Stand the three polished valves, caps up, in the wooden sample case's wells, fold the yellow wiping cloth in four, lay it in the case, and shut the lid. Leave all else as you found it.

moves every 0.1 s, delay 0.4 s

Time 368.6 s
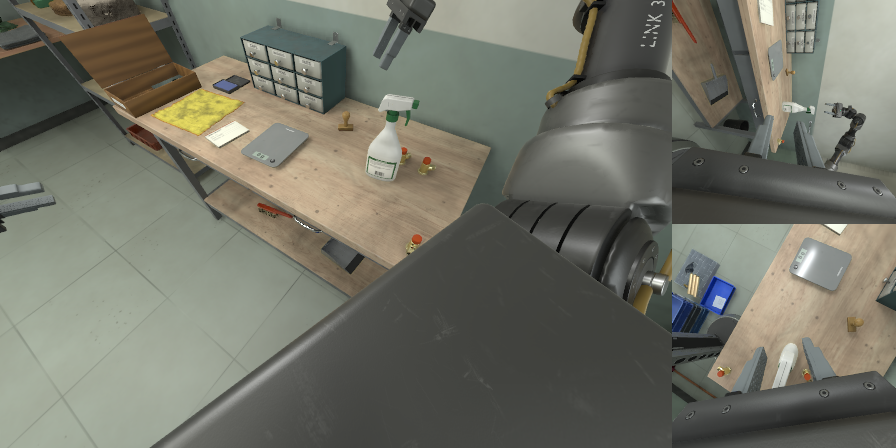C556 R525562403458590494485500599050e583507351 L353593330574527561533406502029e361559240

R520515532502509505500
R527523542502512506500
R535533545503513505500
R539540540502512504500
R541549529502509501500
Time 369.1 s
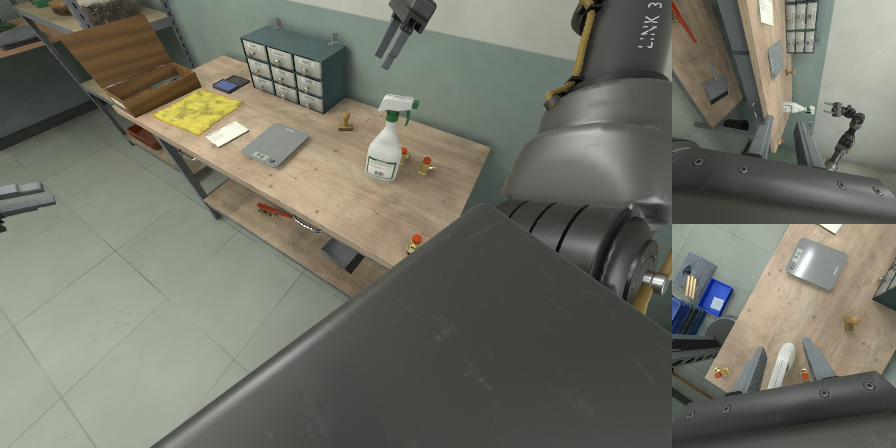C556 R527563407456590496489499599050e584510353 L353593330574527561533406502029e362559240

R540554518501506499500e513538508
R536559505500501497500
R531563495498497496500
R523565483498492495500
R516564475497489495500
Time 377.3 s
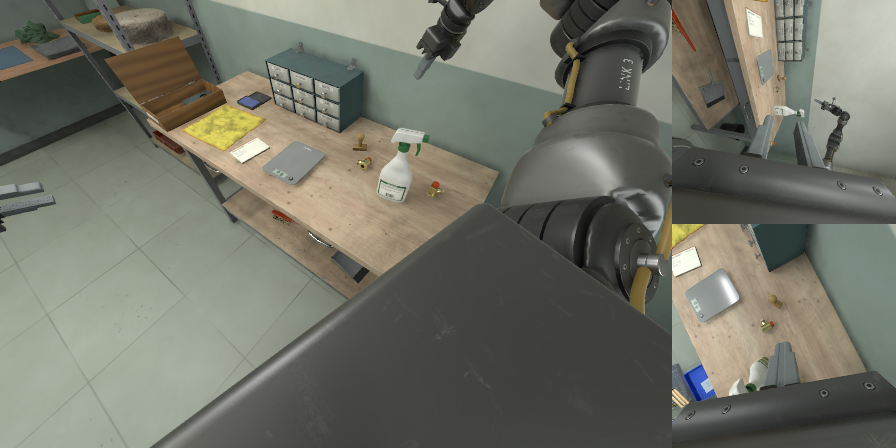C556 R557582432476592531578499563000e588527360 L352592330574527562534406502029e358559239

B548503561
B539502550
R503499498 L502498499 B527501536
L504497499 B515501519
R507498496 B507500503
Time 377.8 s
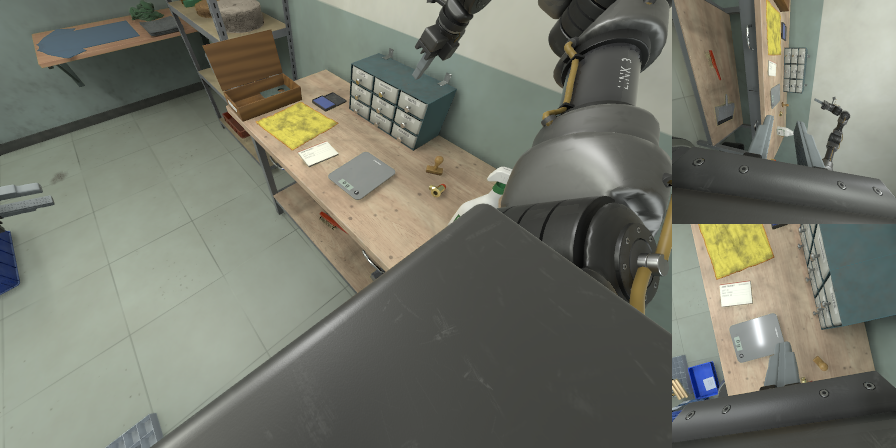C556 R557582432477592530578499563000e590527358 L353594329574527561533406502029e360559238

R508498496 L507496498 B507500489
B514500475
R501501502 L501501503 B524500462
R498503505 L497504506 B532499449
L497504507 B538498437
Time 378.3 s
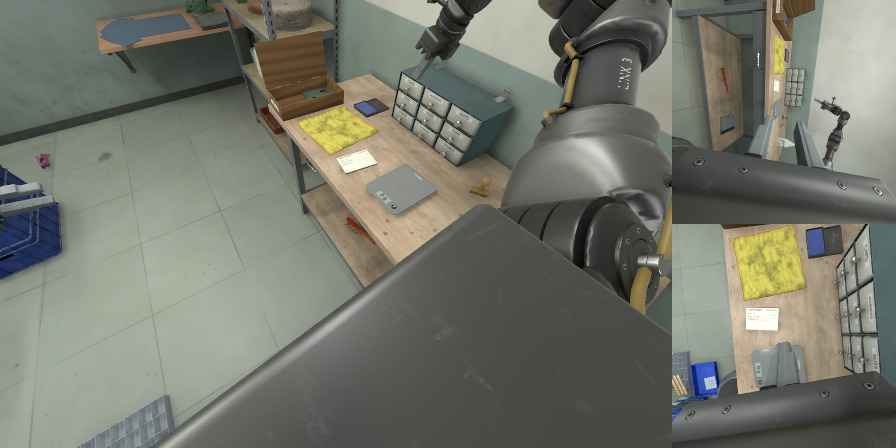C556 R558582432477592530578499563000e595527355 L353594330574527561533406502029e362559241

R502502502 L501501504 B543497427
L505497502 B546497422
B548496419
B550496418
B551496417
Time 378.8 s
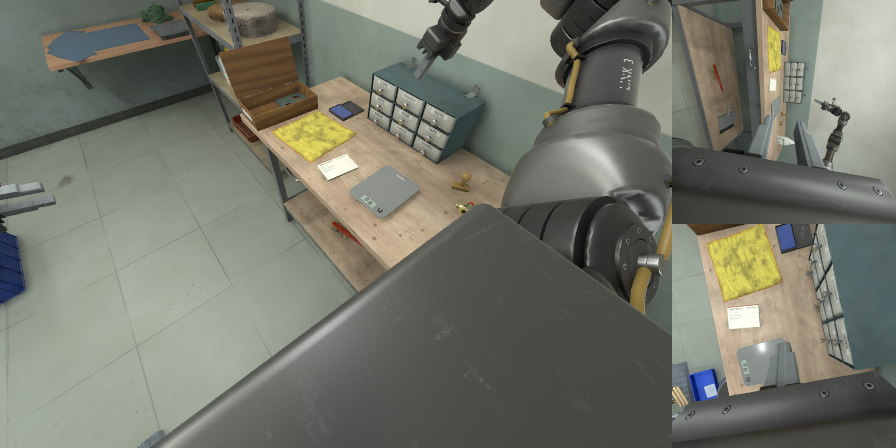C556 R559582432477592531578498563000e598527354 L354594330574527561533405502029e362559246

B549496422
R500500500 B545497426
B541497434
B535498444
L501498497 B528498454
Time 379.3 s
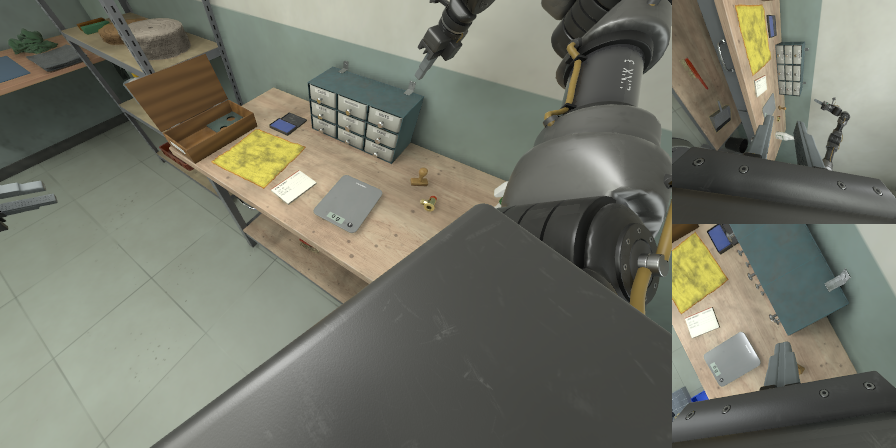C556 R559582432477592531578499563000e598527354 L354593330574527561533406502029e361559246

R499498497 L499499496 B521499467
R497498497 B513499480
R497498498 L498499496
R498498498 L499499496
hold
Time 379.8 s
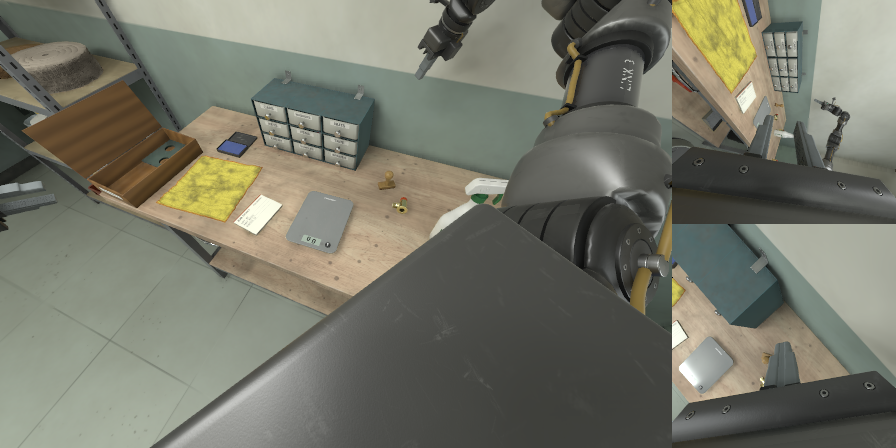C556 R559583432476592530578499563000e596527354 L353593330574527561533406502029e361559242

hold
hold
hold
hold
hold
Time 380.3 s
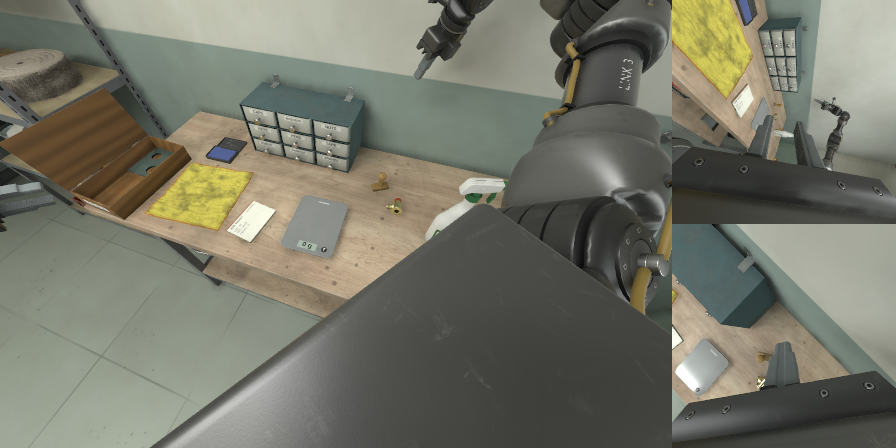C556 R558582432476592531578499563000e595527355 L353593330574527562533406502029e361559240

hold
R499508492496504500540
R498518484490508501540e497500502
R496533473482514501540e494500503
R495541465477518501540e491504506
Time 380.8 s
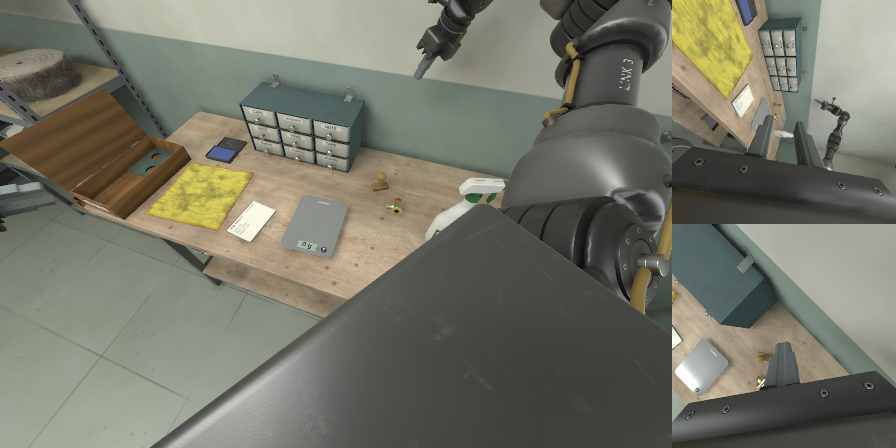C556 R558582432477592530578499563000e595527355 L353593330574527561533406502029e361559240

R494549457473521500540e489508508
R494551454471523499540e486511510
R495552453470524497529e483513511
R494551454471524495500e479515513
R494551454472523492500
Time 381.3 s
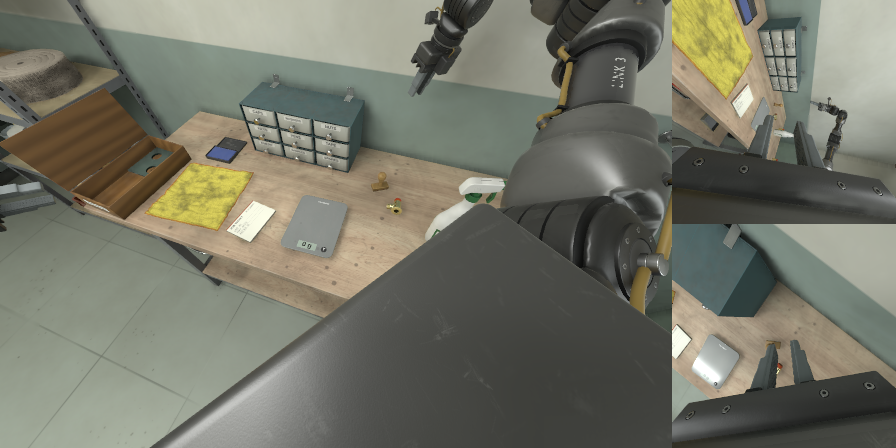C556 R556595421480597512588513545034e592529357 L353593330574527561533406502029e361559240

R494551454472522490500
R495551457475520489500e475527513
R494551462479517490500
R495549471486511493500
R497545479492506497500
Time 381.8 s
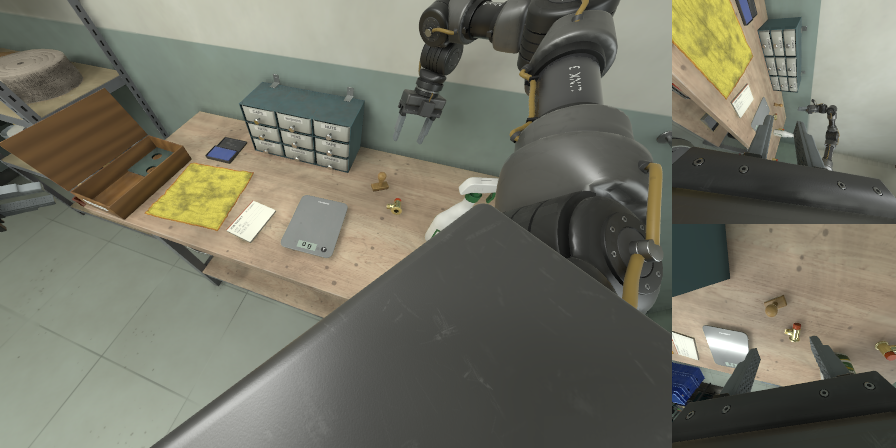C556 R554620399485595472599515499070e582538363 L353593330574527561533406502029e361559240

R498537487497503499500
R499529492
R499517496
hold
hold
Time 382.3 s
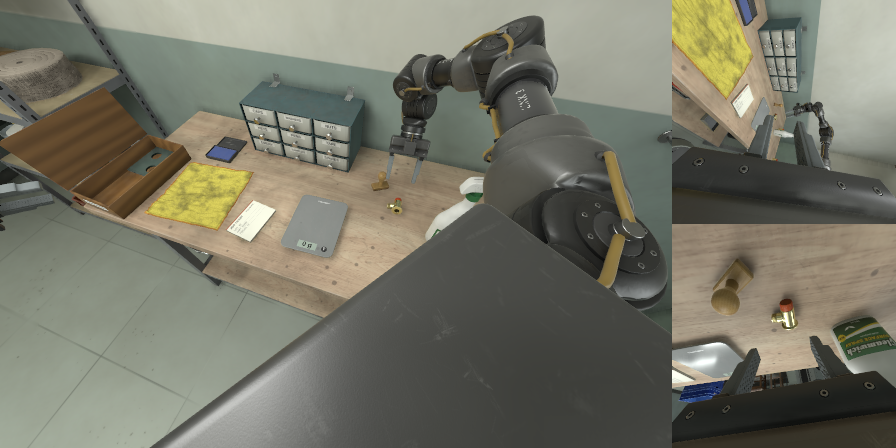C556 R552643384488586450597500476070e576551366 L353593330574527562533406502029e361558239

hold
hold
hold
R500508497
R499516494
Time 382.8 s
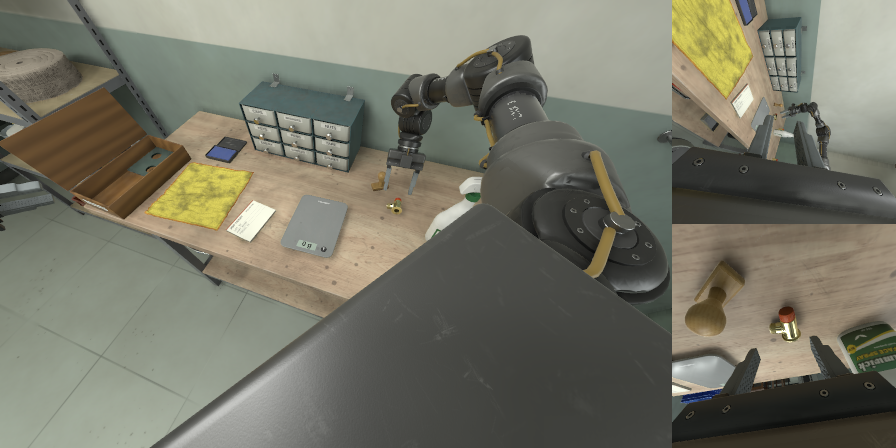C556 R551649382488586450597500475070e576554366 L353593330574527561533406502029e361558240

R498524491500499500500
R497526491
R498525491
R499521493500500501494
R499516494
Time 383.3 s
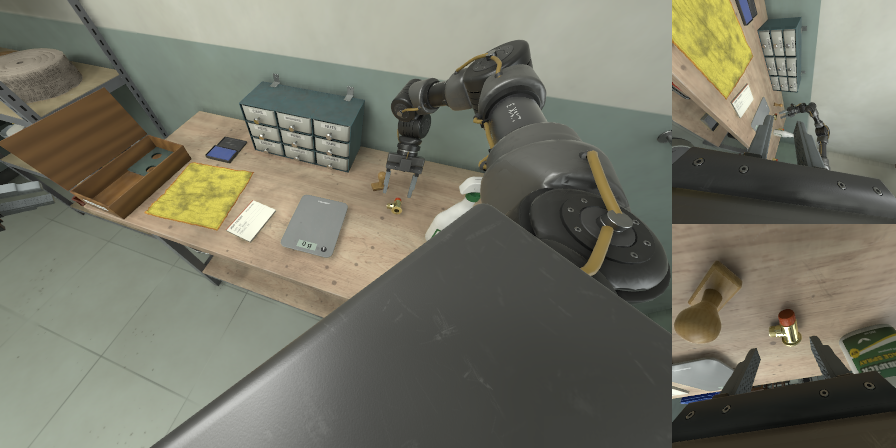C556 R551654381488586450597500476070e576557366 L353593330574527561533406502029e361558240

R499512495
R499507497
hold
hold
R500500500500500500460
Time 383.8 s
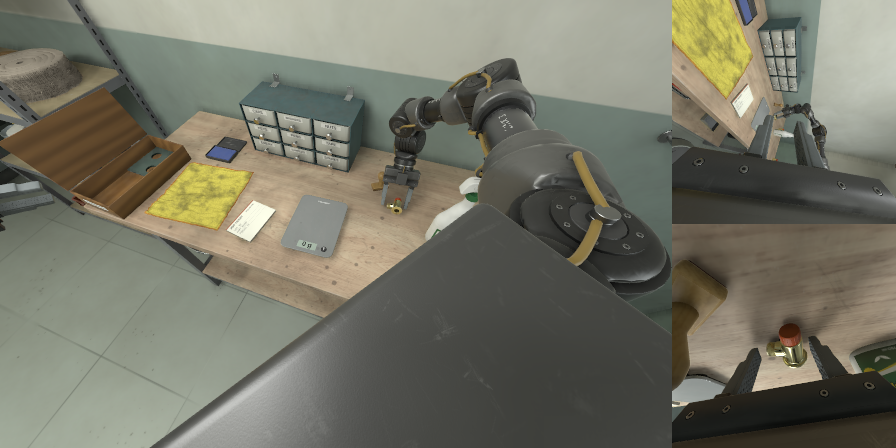C556 R550664377488586450597500476064e576563365 L353593330574527561533406502029e361558239

R500500500500500500460
R500500499500500500460
R500500499500500500490
R500500500500500500490
R500500500500500500490
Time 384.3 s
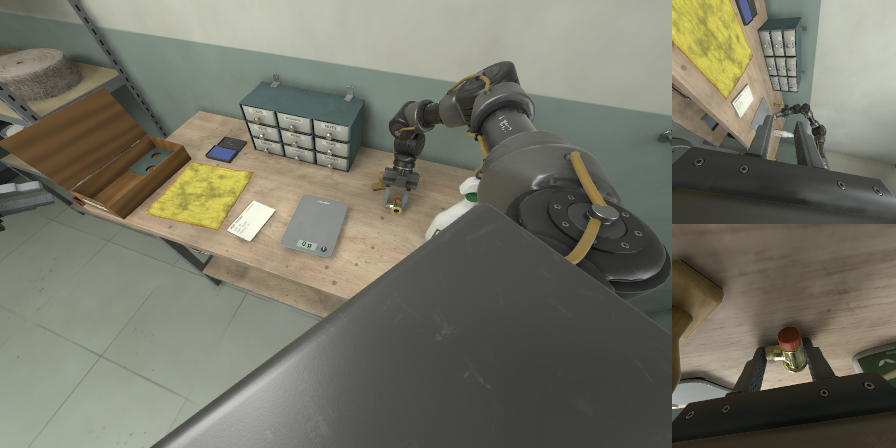C556 R550665377487586450597500476047e576563365 L353593330574527561533406502029e361558240

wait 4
R501489500
R501476500501501499500
R499460500
R495452500502500499500
R484450503507499499500
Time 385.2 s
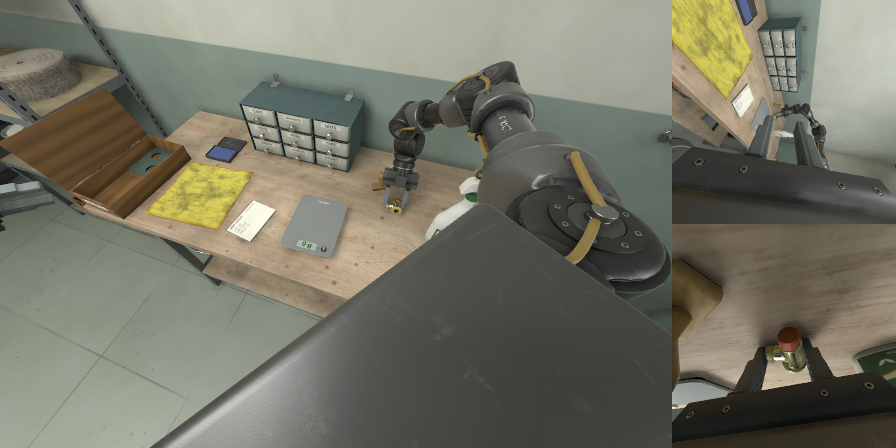C556 R550664377488586450597500476047e576563365 L353593330574527561533406502029e361558239

R471455506513499497500
R456467509520500496500
R447479512525500494500
R443488514528500494500
R441491516529499494500
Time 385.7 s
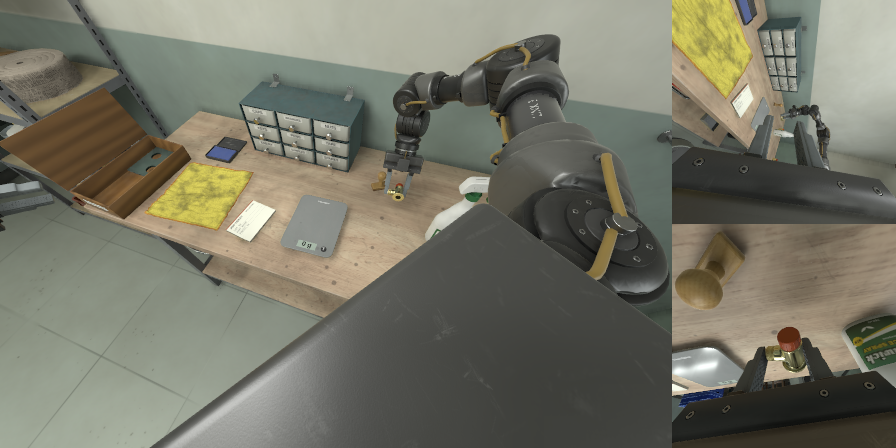C556 R545643378489590459597501476047e584550363 L353593330574527561533406502029e361558240

R442494518529499495500e453489512
R442497520529499494500
R443500523529499494500
R443502525529499494500
R444504527529500493500
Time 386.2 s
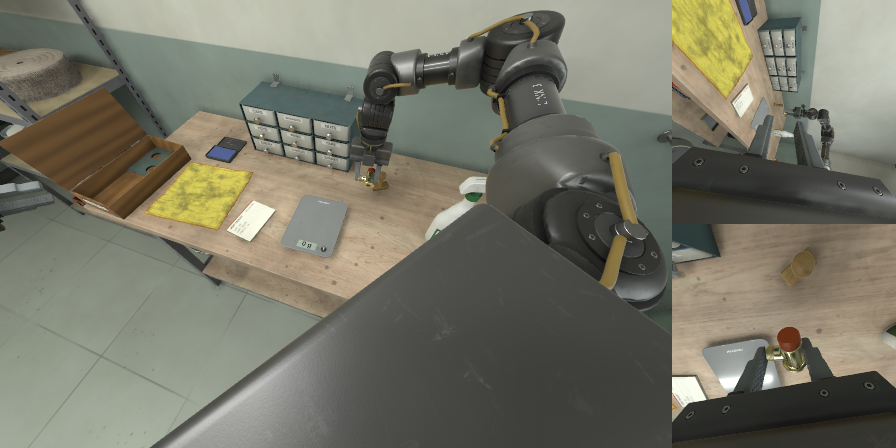C556 R518636385499600502597502478047e573544366 L353593330574527561533406502029e361558240

R443507528529500493500
R442510529529500493500e410519484
R442513529529499493500e410527476
R444516528527499493500e416536468
R448518527525500493500e424545461
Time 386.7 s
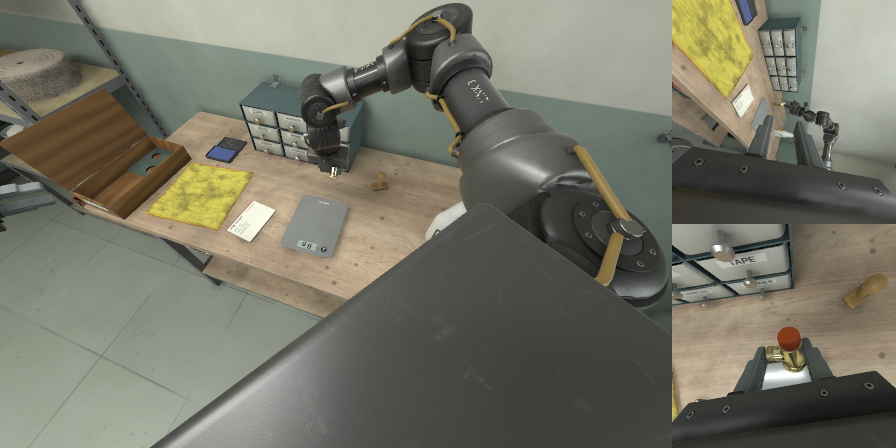C556 R491638397508587548598502479047e536546368 L353593330574527562533406502029e361559239

R453518525523500494500e437550458
R457518522520499495500e450558456
R465519518517499496500e463557456
R473524514513500497500e471558454
R481526510510500498500e479555454
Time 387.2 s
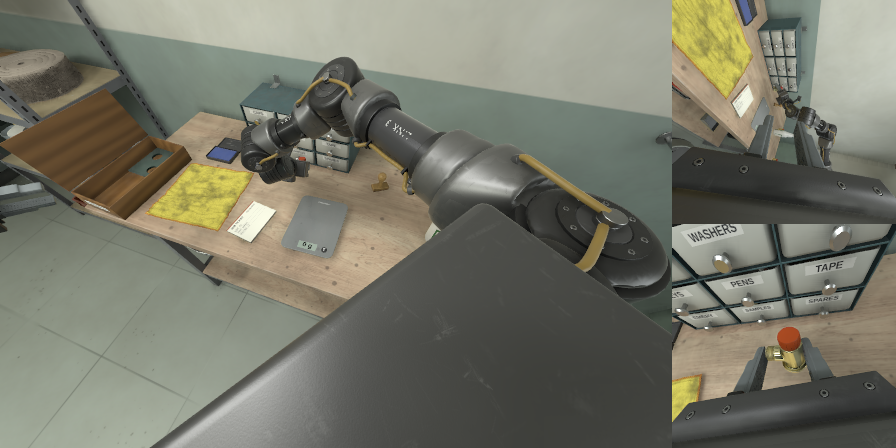C556 R464646410515559579598501480047e498564352 L353594330574527561533406502029e362559240

R491526506e489545464
R499523503e497531476
R503514503501499499500e501516490
Re502507497
hold
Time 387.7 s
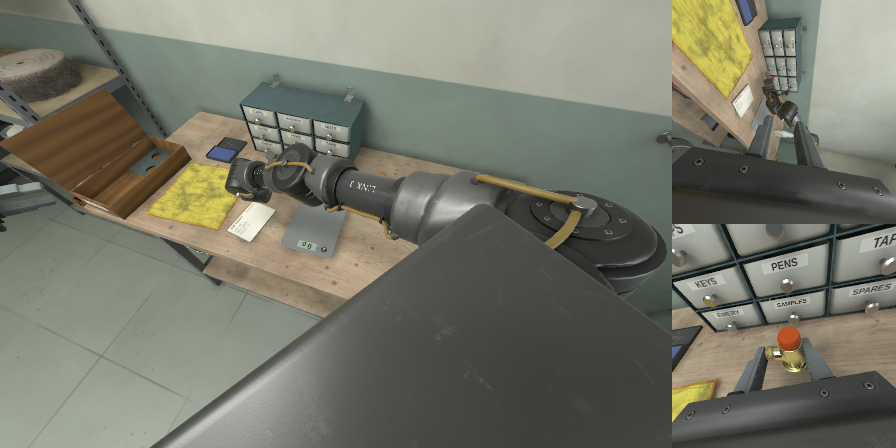C556 R451657415518541589598501480047e485589331 L353593330574527562533406502029e362559240

hold
hold
R501501500
R501503500e502503500
R501504499e503503501
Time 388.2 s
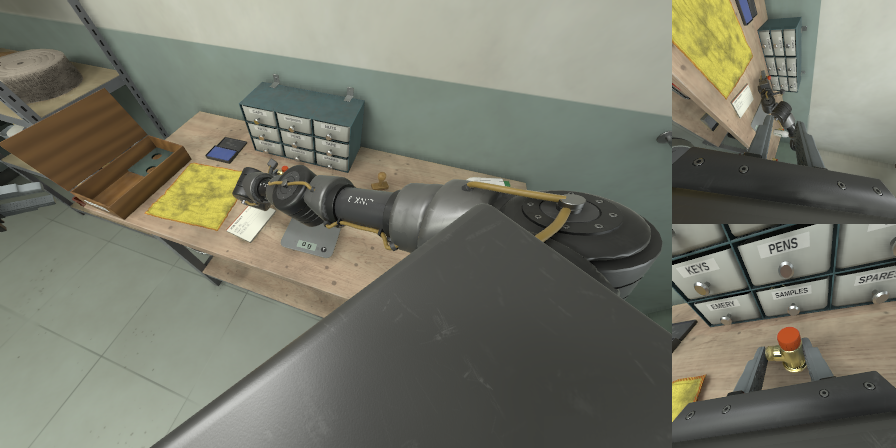C556 R451660416517540590598500481047e485593328 L353593330574527561533406502029e361559240

R501503500e503502502
Re502501502
R500501500500500500521
R500500500
hold
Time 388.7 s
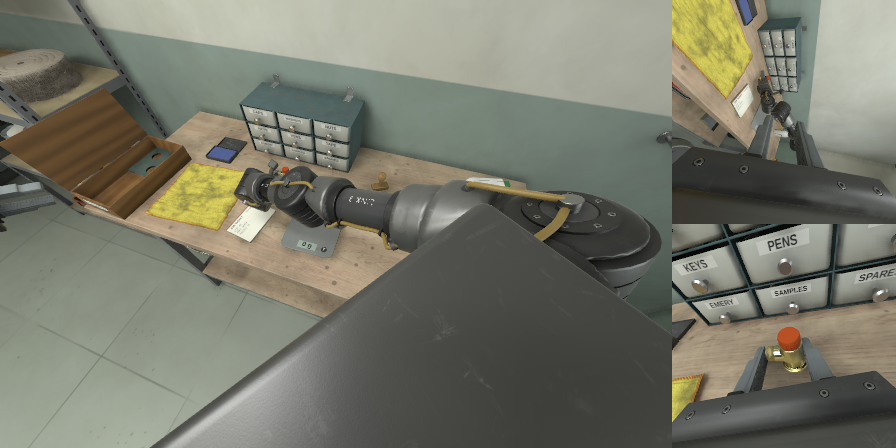C556 R451662416517540590598500481047e485594328 L353593330574527561533406502029e361559240

hold
hold
hold
R500499498
R499492492e504489512
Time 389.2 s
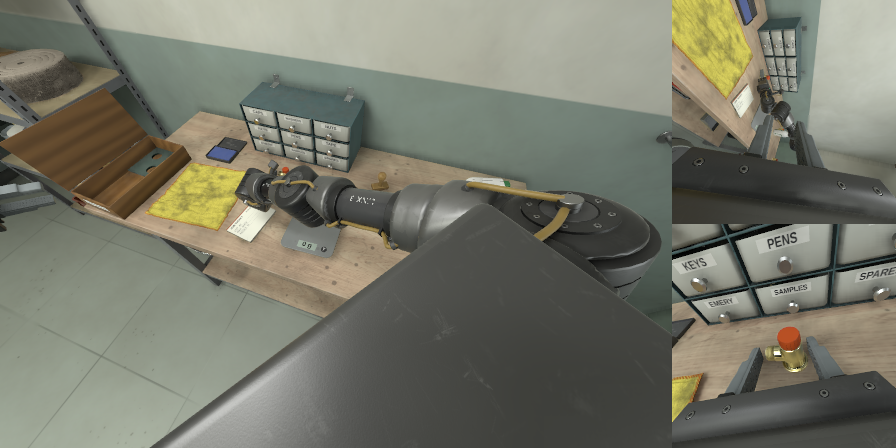C556 R451662416517540590598500481068e486594329 L353593330574527561533406502029e361559240

R497484484499500500500e508479523
R495472478497498498500e512467533
R494464475493494496500e515461536
R494459481488487493500e522454540
R496461490483482491482e529448542
R501469501481480490500
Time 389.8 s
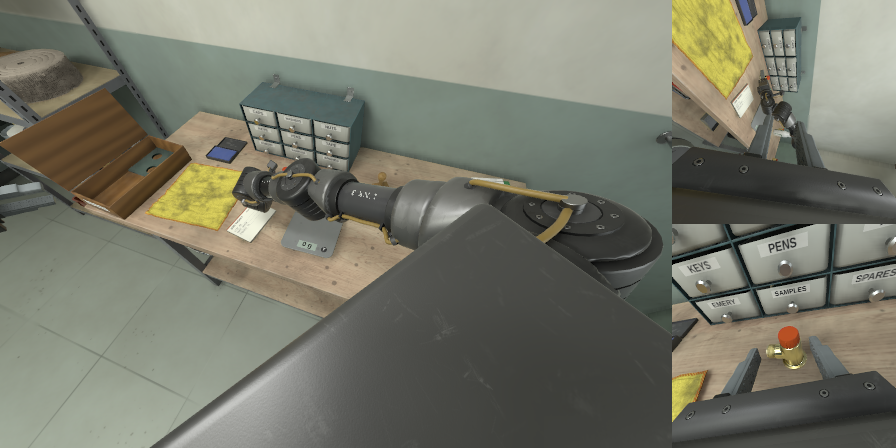C556 R450658412517541590598500481068e488588336 L353594330574527561533406502029e361559240

R505477508480479490500
R506487511480476490500
R505492512480472491500
R504495510481469493500
R504496508481467494500
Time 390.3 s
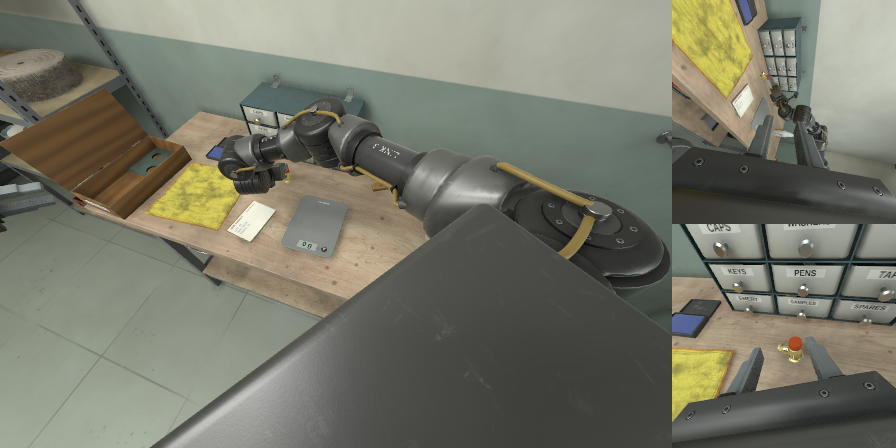C556 R449642406502559581599486508050e502566355 L353593330574527561533406502029e361559240

R503496506482466496500
R503495507484465497500
R503497506486467499500
R503500505487469500500
R502510504489475501500
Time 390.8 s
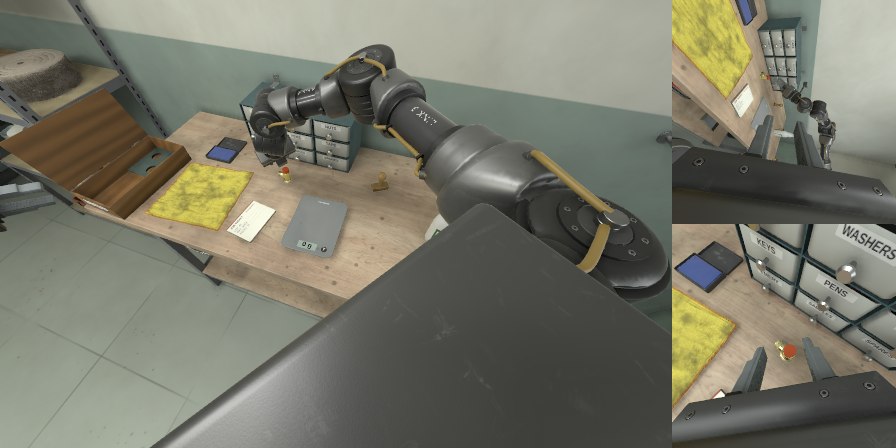C556 R451638411480582553581483557050e522554365 L353593330574527561533406502029e361559240

R502520503492481501500
R501527501
R500526500499496500500
R500517499
hold
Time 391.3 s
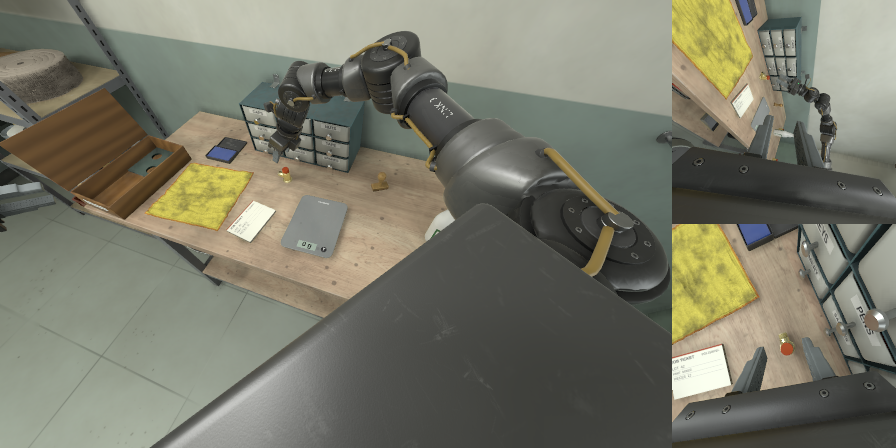C556 R452640414462591520543498590050e525555366 L353593330574527561533406502029e361559240

hold
hold
hold
hold
R500508499
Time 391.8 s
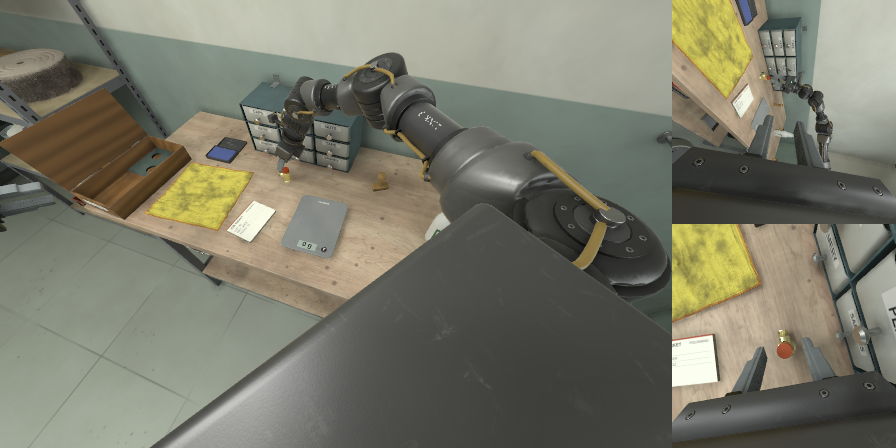C556 R452648414461591516537500593050e523560365 L353593330574527561533406502029e361559240

R500517498500500501500
R500526498
R499527499500500500492
R500525500
R500518500500500500500
R500510500
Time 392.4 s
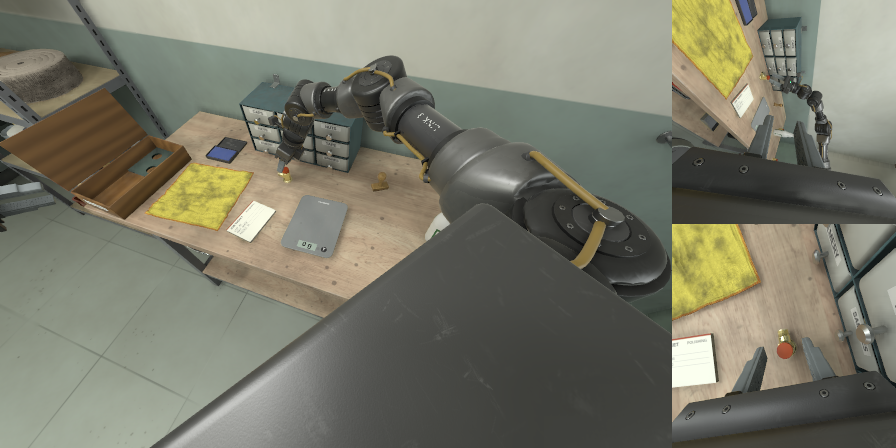C556 R452652413461591516538500593050e523564364 L353593330574527561533406502029e361559240

hold
hold
R501500500500500500460
R500500500500500500460
R500500500500500500472
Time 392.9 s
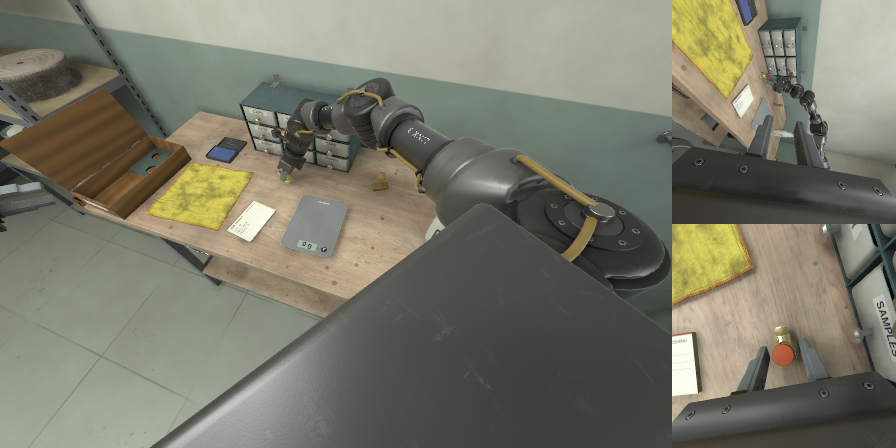C556 R452661413461591515537500593042e520570362 L353593330574527561533406502029e361559240

hold
hold
hold
hold
hold
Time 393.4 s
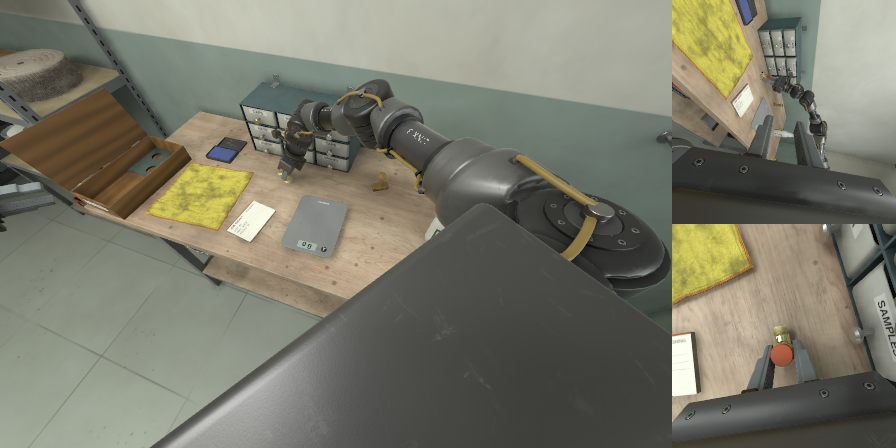C556 R452661413461591516537500593026e520570362 L353593330574527561533406502029e361559240

R500490499
R500478498
R501460497
R504451495
R514446493
R526450490
R540462488e553466509
R550474487
R556485486
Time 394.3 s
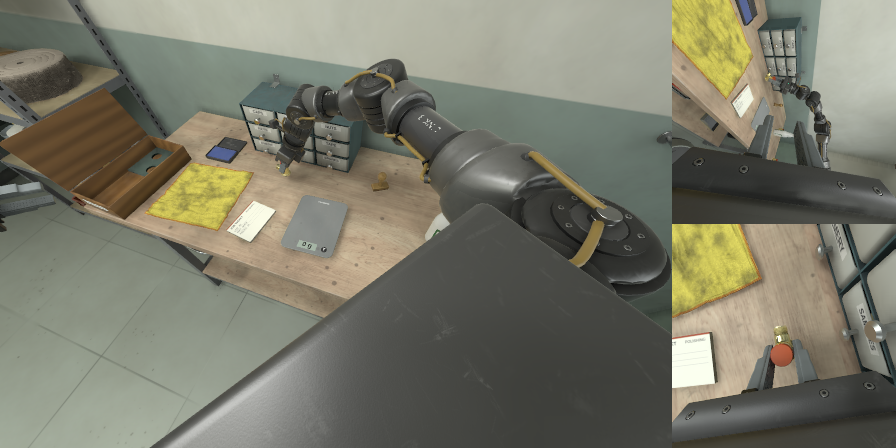C556 R453647412461591516538500593026e528557366 L353593330574527561533406502029e361559240

R557489486
R557492486
R553492487
R543494489
R531496492
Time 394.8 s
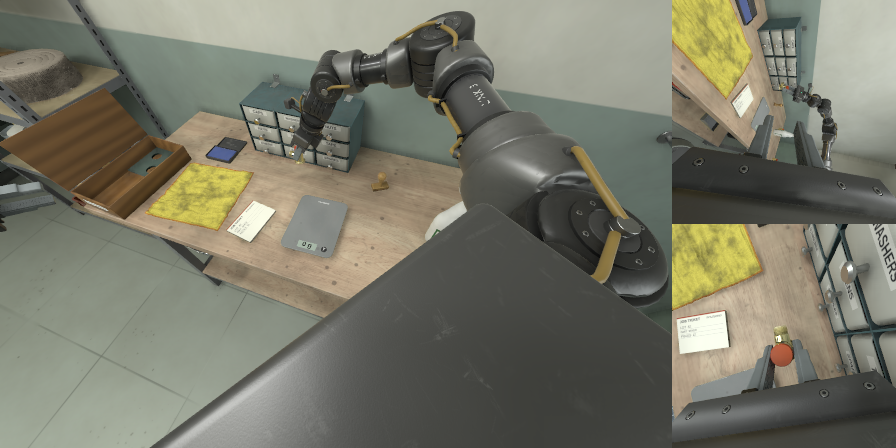C556 R474632406461591516538500593026e556545369 L353593330574527561533406502029e361559240

R516498496
R506499499
hold
hold
hold
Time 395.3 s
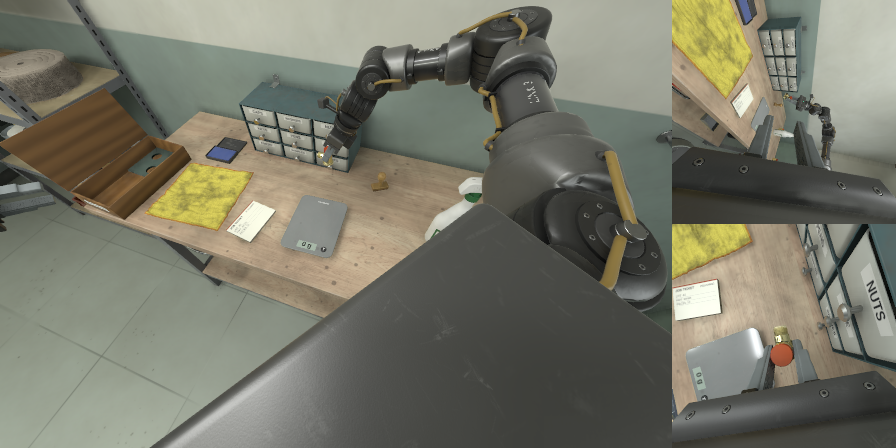C556 R494629401461591516537500593026e575544366 L353593330574527561533406502029e361559240

B500500503
B500500511
B500500525
R497499499 L498500498 B500500539
B500500551
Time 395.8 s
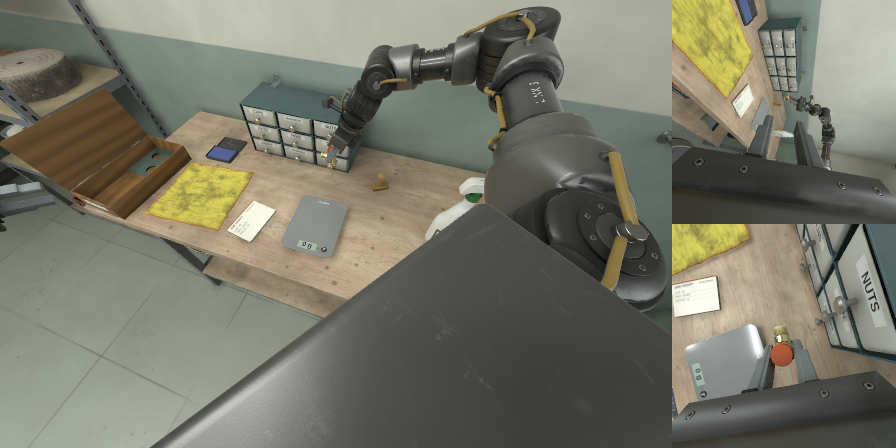C556 R495629401461591515537500593026e575544366 L353593330574527561533406502029e361559239

R496498498 B501500560
L498500497 B501500569
B501500576
B500500581
R499499499 B501500581
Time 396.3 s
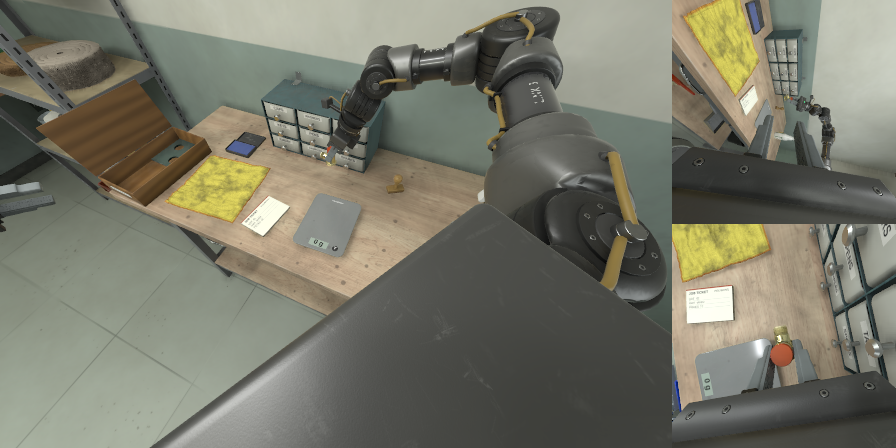C556 R495629401461591515537500593026e571544367 L353593329574527561533406502029e361559236

B501500579
L500500499 B501500576
B501500573
B501500565
R502499499 L502499500 B501500554
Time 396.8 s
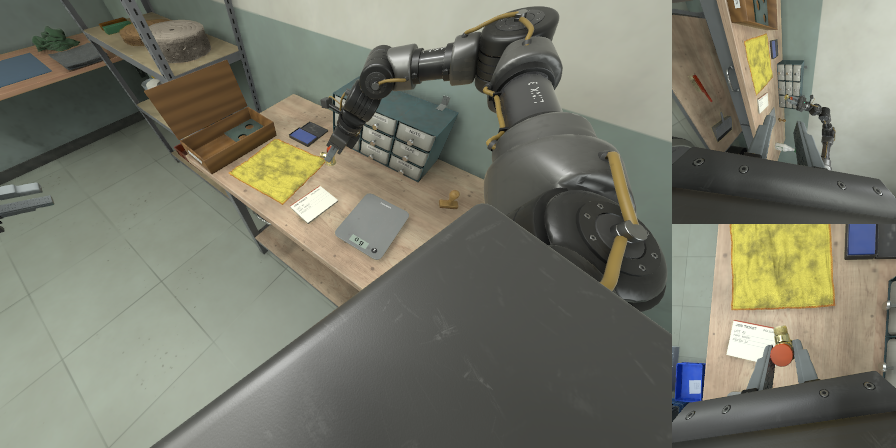C556 R495629401461591515537500593026e571544368 L353593329574527562533406502029e361559235

B501500544
L502499501 B501500532
R502500501 L502499502 B501500518
R503500501 B503500506
L503500502 B510500499
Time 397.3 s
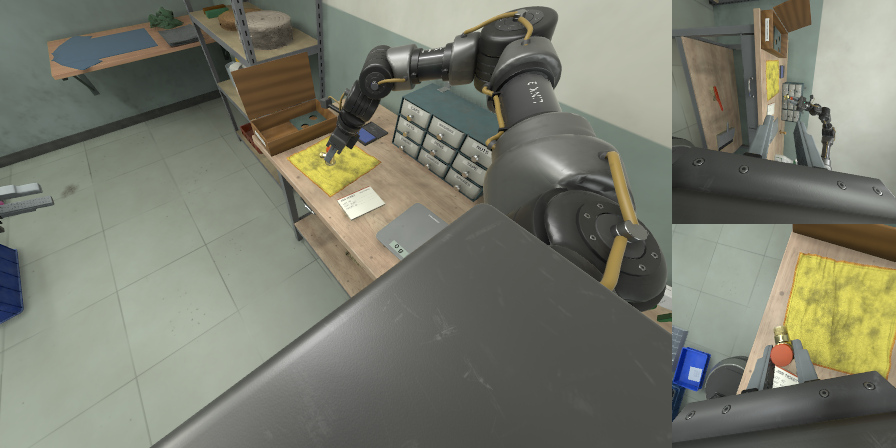C556 R495629401461591516537500593026e573544367 L353594329574527562533406502029e361559237

B521499497
L500501503 B533500497
B544500500
B553500501
B559500497
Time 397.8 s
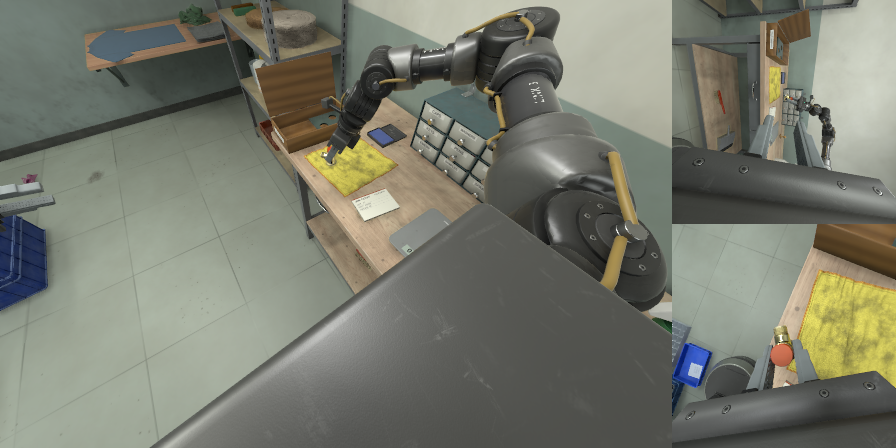C556 R495628402461591516537500593026e575544368 L353593330574527562533406501029e360559243

B562501496
B564501495
B564501493
B560501492
B555501492
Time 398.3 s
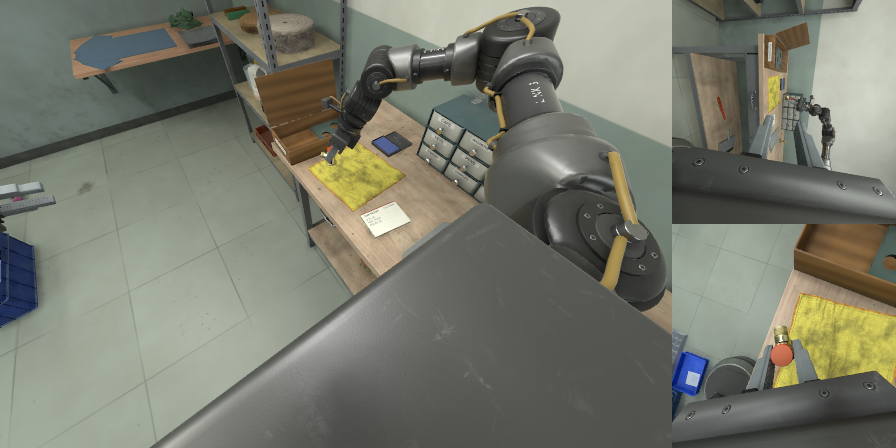C556 R495629401461591515537500593026e574544368 L353594330574527562533406502029e360559242

B548501492
B538501493
B527501495
B515501496
hold
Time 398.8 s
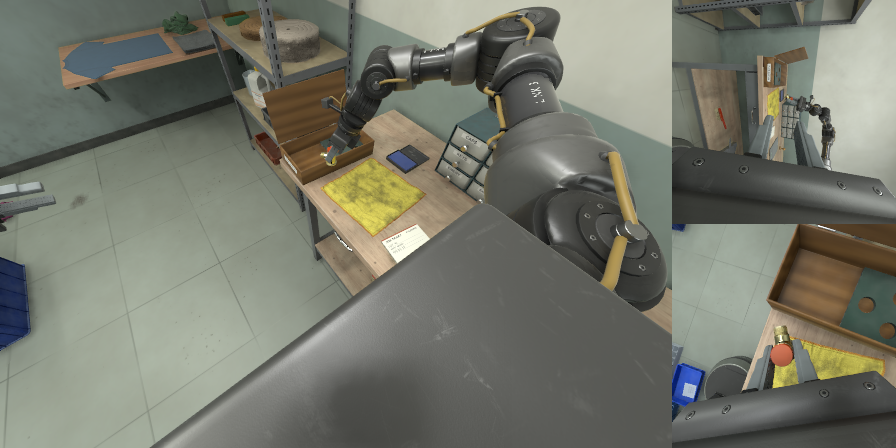C556 R495629401461591515537500593026e575544367 L353594330574527561533406502029e361559241

hold
hold
hold
hold
hold
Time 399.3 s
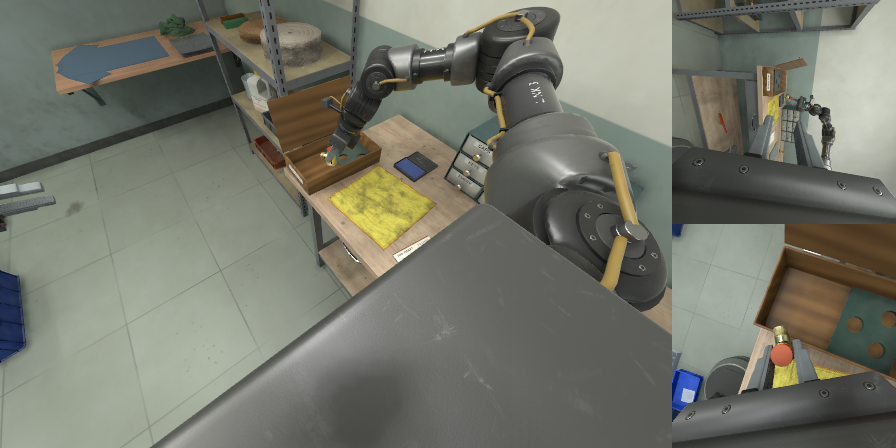C556 R495629401461591515537500593026e576544365 L353594330574527561533406502029e362559239

hold
hold
hold
hold
hold
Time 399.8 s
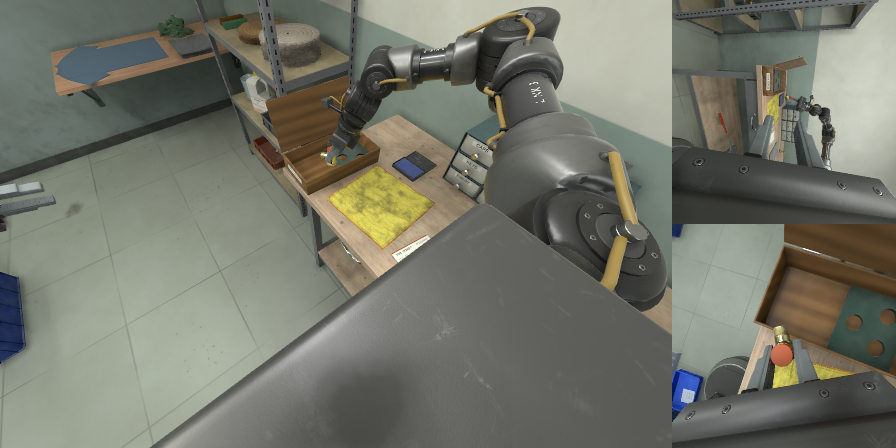C556 R495629401461591515537500593026e575544365 L353593330574527561533406502029e362559239

R502500510500503500500 B500500500
R506500522500508500500
R510501539500514499500
R513501552500518499500
R515502561500521499500
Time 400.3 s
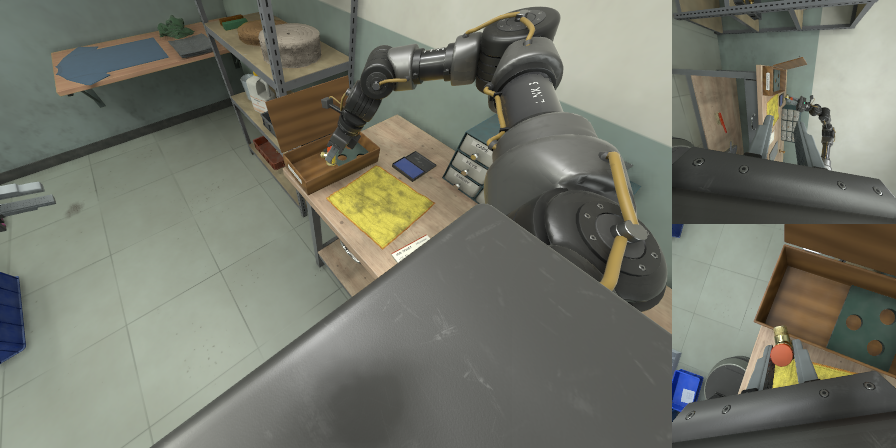C556 R495629401461591516537500593026e575544366 L353593330574527561533406502029e361559240

R517503564501522500500
R515504558501520500500
R512508547501516500500
R509521533501512500500
R506536522501508500500
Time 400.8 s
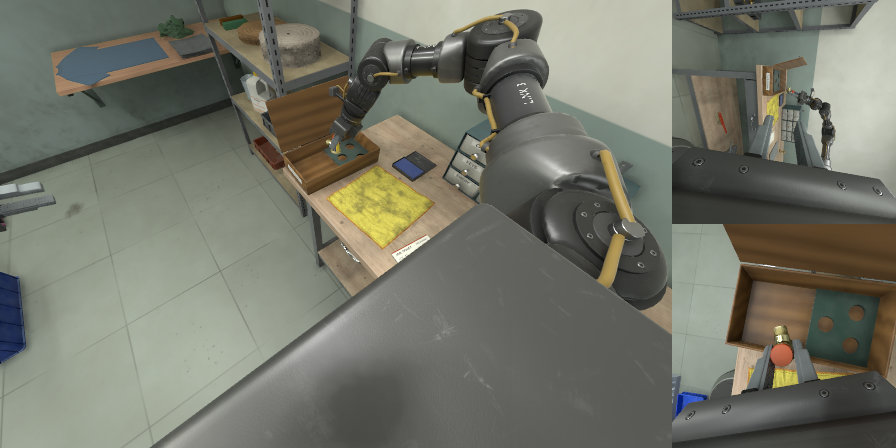C556 R500630423467591524560501580026e566546368 L353593330574527562533406502029e361559240

R503546512501504500500
R502547505
R501540500
R500529499501500500500
R500515499
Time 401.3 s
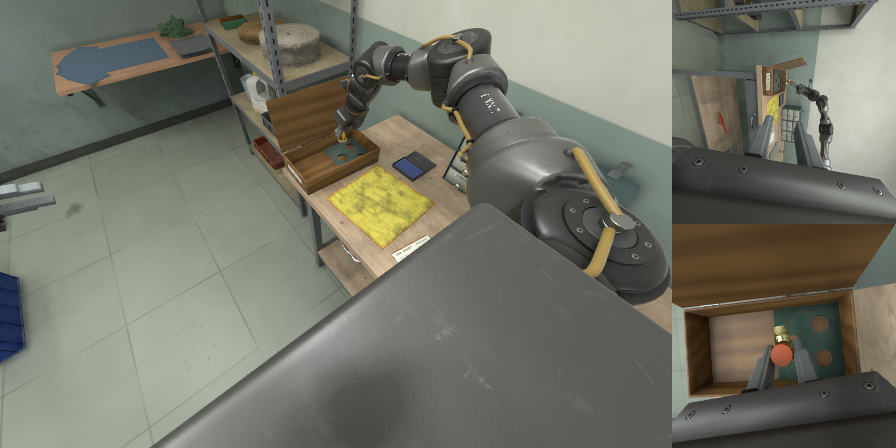C556 R505640442473591531576501565026e553557369 L353593330574527562533406502029e361559240

R500506499
hold
hold
R500500500
R501503500
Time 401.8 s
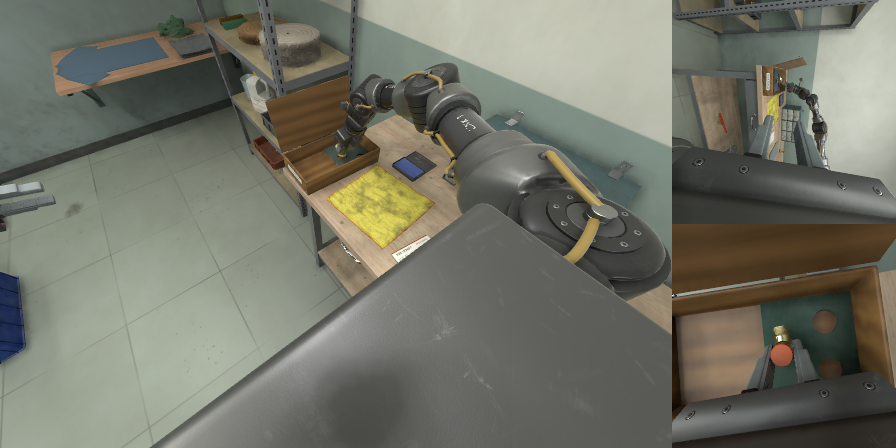C556 R505655442473591532577500564026e550566368 L353593330574527561533406502029e361559240

R501505500
R501506500
R500505500
R500506500
R500506499
R501506499
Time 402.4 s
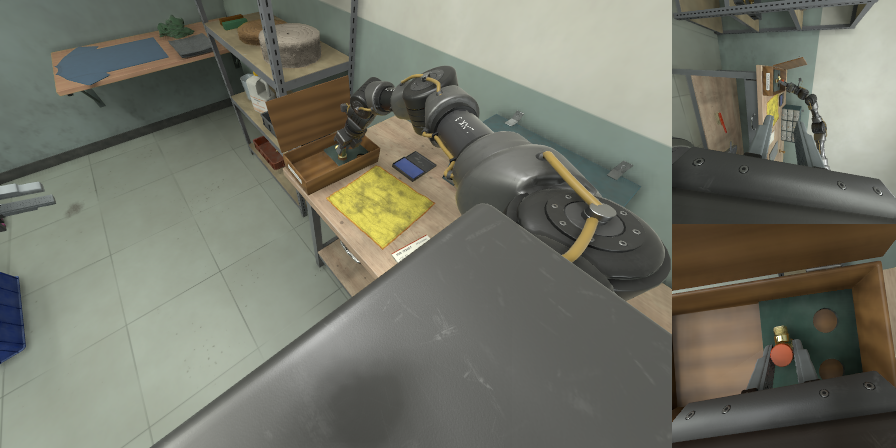C556 R505656443473591532577500564026e549567368 L353593330574527561533406502029e361559240

R501504500
R500502500
hold
hold
hold
